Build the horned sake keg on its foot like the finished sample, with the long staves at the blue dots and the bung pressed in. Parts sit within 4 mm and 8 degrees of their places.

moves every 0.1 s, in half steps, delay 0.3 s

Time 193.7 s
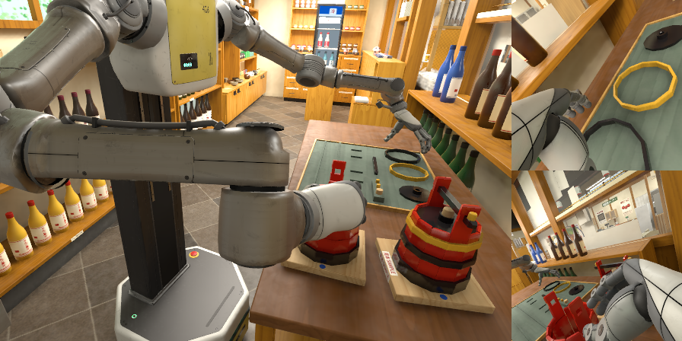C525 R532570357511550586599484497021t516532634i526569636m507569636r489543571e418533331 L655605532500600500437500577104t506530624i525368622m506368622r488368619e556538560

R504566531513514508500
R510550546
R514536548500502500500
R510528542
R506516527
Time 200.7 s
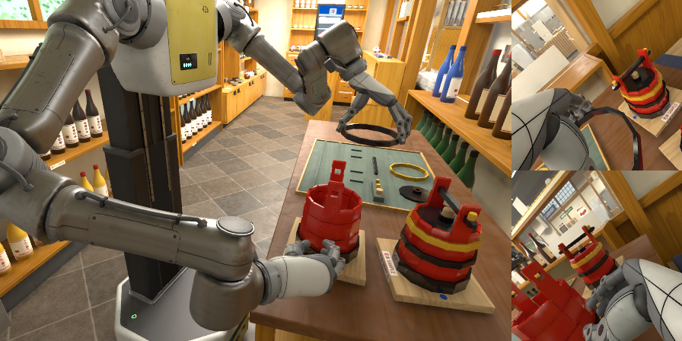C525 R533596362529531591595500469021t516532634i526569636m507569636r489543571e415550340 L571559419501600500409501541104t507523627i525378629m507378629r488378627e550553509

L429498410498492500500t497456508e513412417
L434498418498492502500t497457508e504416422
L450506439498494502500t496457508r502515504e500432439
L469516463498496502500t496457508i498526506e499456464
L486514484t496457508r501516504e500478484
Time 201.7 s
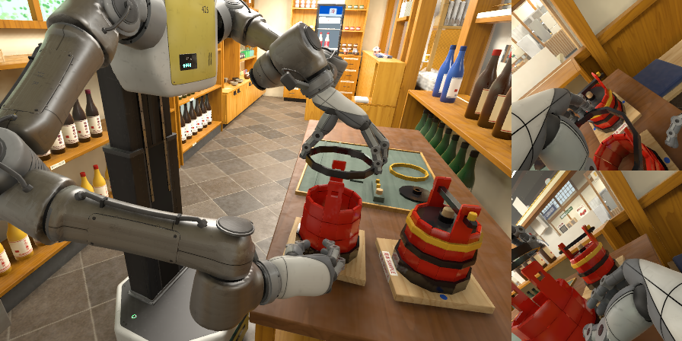C525 R533596362529531591595500469021t516532634i526569636m507569636r489543571e415550340 L546561385501600500405501530104t507523627i525378629m507378629r488379627e551528475

L497506506498498498500t496457508e504492501
L499512506497498496500t496457508e508486503
L499512506t496457508e506486501
L499512504t496457508e504488499
L499516504t496457508e504488499
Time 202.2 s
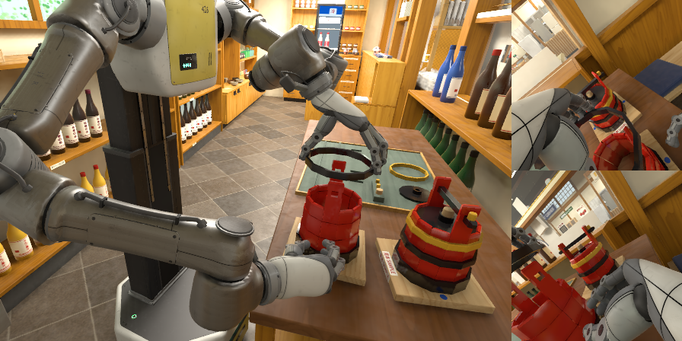C525 R533596362529531591595500469021t516532634i526569636m507569636r489543571e414550340 L545563385502600500404502530104t507523627i525378629m507378629r488379627e551527476

L500522502t496457508e504486497
L500530502t496457508e506480497
L499542504500500500500t496457508r502517505e504482497
L499552504t496457508e498500498
L497548504t496457508e494516499
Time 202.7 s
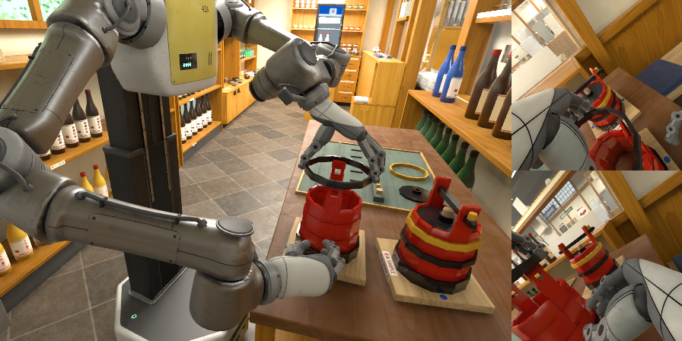C525 R533596362529531591595500469021t516532634i526569636m507569636r489543571e415550340 L546568385503600499405503530104t507523627i525378629m507378629r488379627e553524476

L497534504t496457508i498525506r502518505
L498522502t496457508
L499518504t496457508r502519505
L499516504t495457509
L500518502t495457509
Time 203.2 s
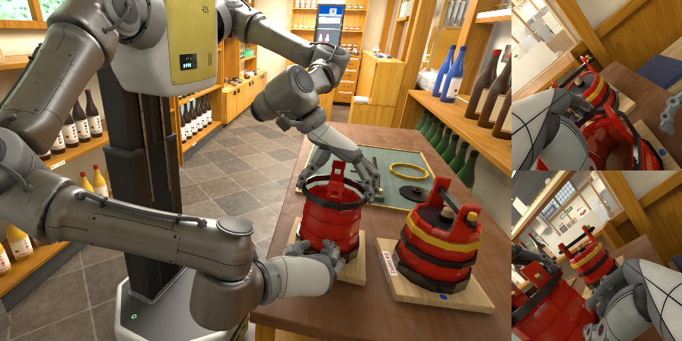C525 R533596362529531591595500469021t516532634i526569636m507569636r489543571e414550340 L546580385503600499405503530104t507523626i525378629m507378630r489379628e553524477

L498514502t495457509
Lt496456509r502518504
Lt496456509r502517504
Lt496456509
Lt496456509
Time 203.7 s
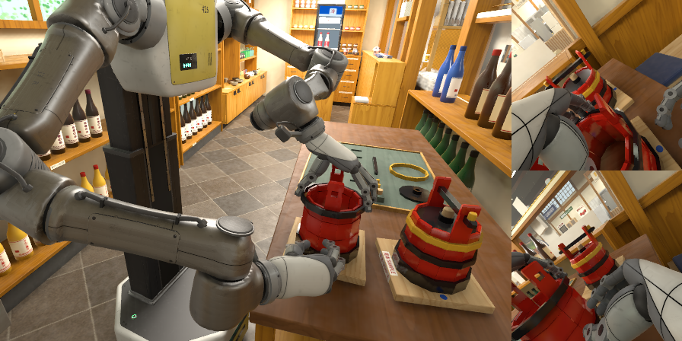C525 R533596362529531591595500469021t516532634i526569636m507569636r489543571e414550340 L545584385503600499405503530104t507524626i525379630m507379630r489380629e552527477

Lt496456509
L499498504t496456509
Lt496456509
L499498504t496456509r502518504
L499498504t496456509
Lt496456509
Lt496456509
L499500504498500500500t496456509
L503502506492500503500t496456509
L505506509489498507500t496456509
L503506506t496456509i498524506
L502508502497500504500t496456509
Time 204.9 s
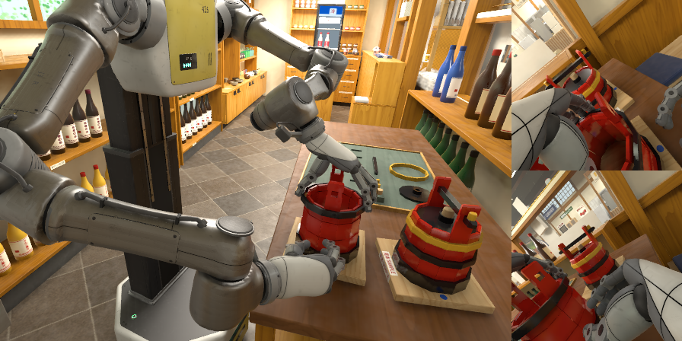C525 R533596362529531591595500469021t516532634i526569636m507569636r489543571e414550340 L546584386503600499404503529104t507524626i525379630m507379630r489380629e552527477

L502506498503500504500t496456509
L503504496507500507500t496456508
L499500494509502505500t496456508e493486479
L497500494512502504500t496456508
L495500495512500502500t496456509
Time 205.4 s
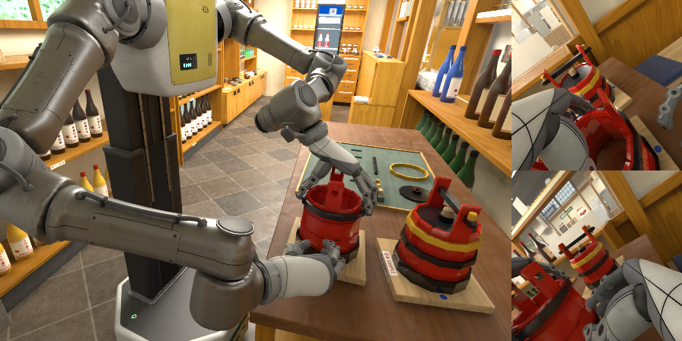C525 R533596362529531591595500469021t516532634i526569636m507569636r489543571e414550340 L547587386498600495404500529104t507524626i525379630m507379630r489380629e553530480

L494500499510500497500t496456509
L492502501507500495500t496456509
L494502503505500495500t496455508
L495502505505500495500t496455508i498523505
L495502507505500493500t496455508
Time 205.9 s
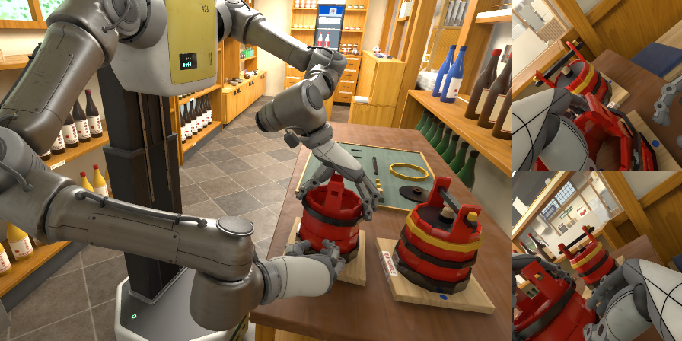C525 R533596362529531591595500469021t516532634i526569636m507569636r489543571e415550340 L546588384496600505404495529104t507524626i525379630m507379630r489380629e551527475

L495502507503500492500t496456509
L497500508501500492500t496456509
L501500506499500492500t496456509
L501500506499500492500t496455509
L501500506497500496500t496455509
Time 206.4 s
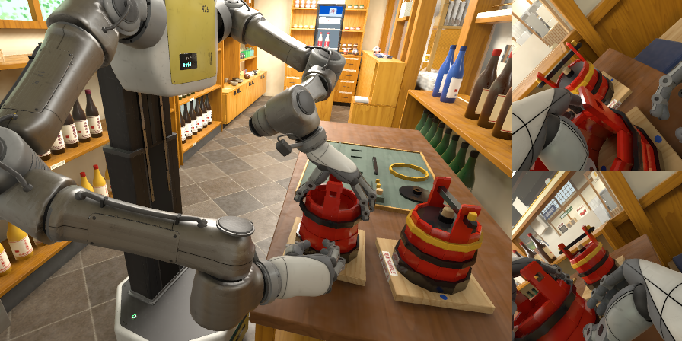C525 R533596362529531591595500469021t516532634i526569636m507569636r489543571e415550340 L545589385502600509404499529104t507524626i525379630m507379630r489380629e549527472

L501498504494500497500t496455509
L504500503492500501500t496455509
L502500502492500503500t496455509
L501500504493500505500t496455509
L500500502493500505500t496455509
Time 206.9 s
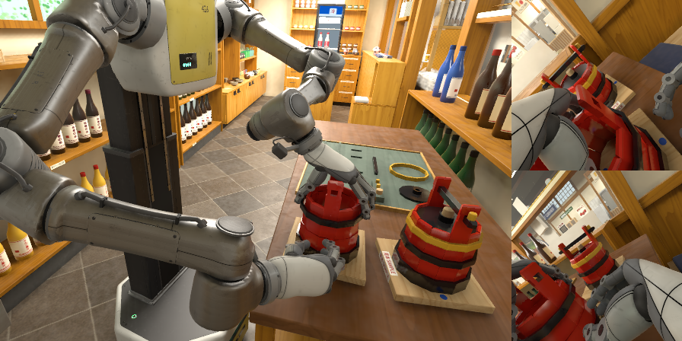C525 R533596362529531591595500469021t516532634i526569636m507569636r489543571e415550340 L546589386507599507404505529104t507524626i525379630m507379630r489380629e549528473

Lt496455509
L496498499t496455509
Lt496455509
Lt496455509
Lt496455509
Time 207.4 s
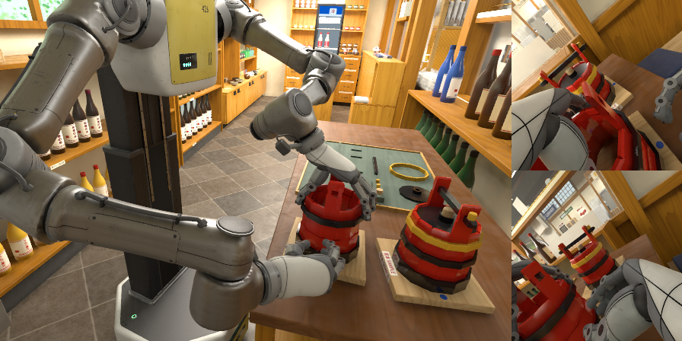C525 R533596362529531591595500469021t516532634i526569636m507569636r489543571e415550340 L546590386504600501404503529104t507524626i525379630m507379630r489380629e551529476

Lt496455509
R499498506 Lt496455509
R502498516 Lt496455509
R507498525e511496495 Lt496455509
R508498529498500502500e511494495 Lt496454509
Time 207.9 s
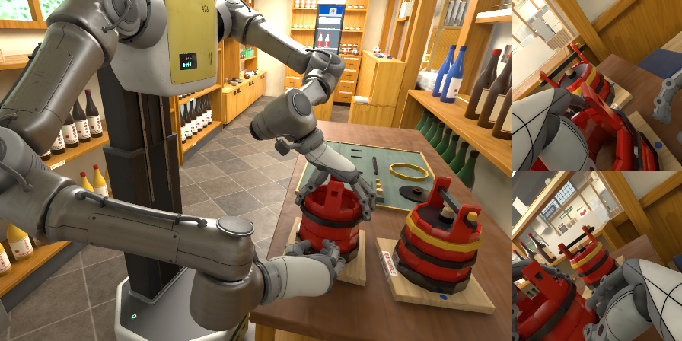C525 R533596362529531591595500469021t516532634i526569636m507569636r489543571e415550340 L546590385504600501404503529104t507524626i525379630m507379630r489380629e550529476

R508496529e508498497 Lt496454509
R504496527e508502499 Lt496455509e503494496
R503496521e508502499 Lt496455509
R502494512 Lt496454509
R501492508 Lt497471508i498515504m499507501r501511503
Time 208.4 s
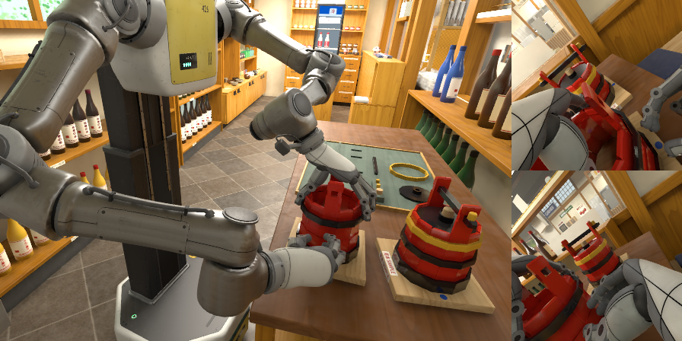C525 R535596367529532590595500469021t516532634i526569636m507569636r489543571e415549339 L546590385504600501404503529104t507524626i525379630m507379630r489380629e550529476

R499494506 Lt499494502i500503501m500502500r500503501
Lt500501500i500499500m500499500r500499500
Lr500499500
Lt500502499i500500499m500500499r500500499
Li500500499m500500498r500500499
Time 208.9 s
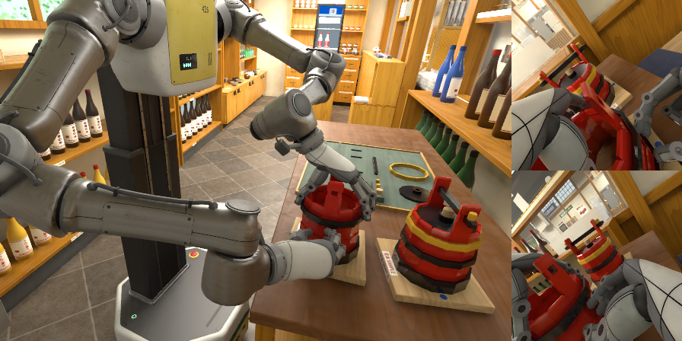C525 R535595370529532590595500469021t516532634i526569636m507569636r489543571e416548339 L546590385504600501404503529104t507525626i525378629m507378630r488379628e551528475

Lt500504497i500497497m500497496r501497497
Lt500508491i500490492m500490492r501492493
Lt499512488i499486488m500485488r501488489
Lt499512488i499487488m500486488r500484485
Lt499510489i500491491m500490491r500490490
